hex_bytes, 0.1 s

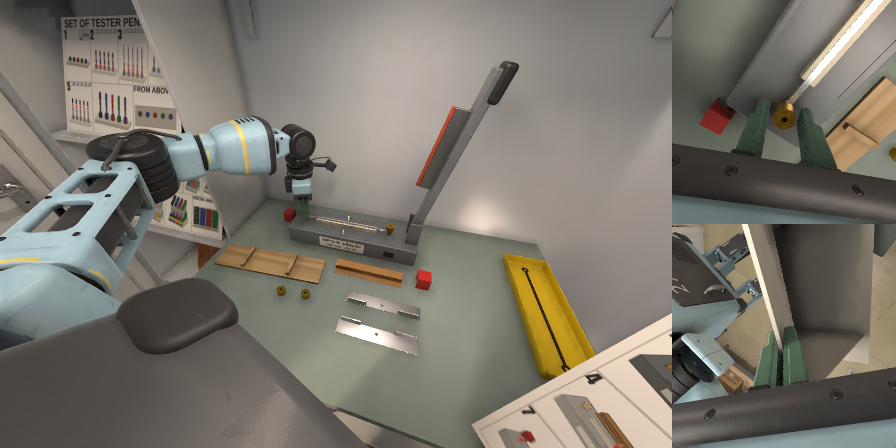R 398 205 -72, -47 87 -16, 82 50 28, 3. L -91 398 551, 1 100 1, 13 1 -99, 29. Base. Head 37 39. Camera 486, 0 63 78, 100 0 0

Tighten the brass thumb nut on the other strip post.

800800800800800800FF38008008007FF8037F1FF2800800800800800
